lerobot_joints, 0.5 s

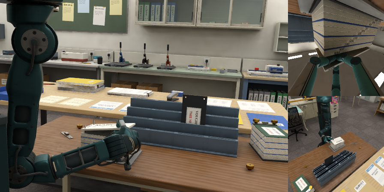R joints 37 -15 122 62 -62 -130, 434 22 118, 59 80 2, -73 53 43, 7, tips 0 -8 152, 8 4 152, -15 9 153. Torso joints 566. Base. Camera -365 -680 461, 79 58 -19, 60 -80 4
{"j1.pos": 37.3, "j2.pos": -14.7, "j3.pos": 121.6, "j4.pos": 62.0, "j5.pos": -62.0, "j6.pos": -130.4, "grip.pos": 4, "thumb_x.pos": 0.0, "thumb_y.pos": -8.4, "thumb_z.pos": 151.5, "index_x.pos": 7.6, "index_y.pos": 4.4, "index_z.pos": 151.9, "middle_x.pos": -15.4, "middle_y.pos": 8.9, "middle_z.pos": 152.6, "t1.pos": 565.6, "forward.pos": 0.0, "left.pos": 0.0, "turn_left.pos": 0.0}

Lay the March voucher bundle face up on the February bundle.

{"j1.pos": 38.9, "j2.pos": -14.8, "j3.pos": 121.7, "j4.pos": 62.9, "j5.pos": -63.3, "j6.pos": -131.2, "grip.pos": 8, "thumb_x.pos": 0.0, "thumb_y.pos": -11.6, "thumb_z.pos": 151.4, "index_x.pos": 10.3, "index_y.pos": 5.8, "index_z.pos": 151.1, "middle_x.pos": -14.7, "middle_y.pos": 8.7, "middle_z.pos": 151.5, "t1.pos": 565.6, "forward.pos": -0.1, "left.pos": 0.0, "turn_left.pos": 0.0}
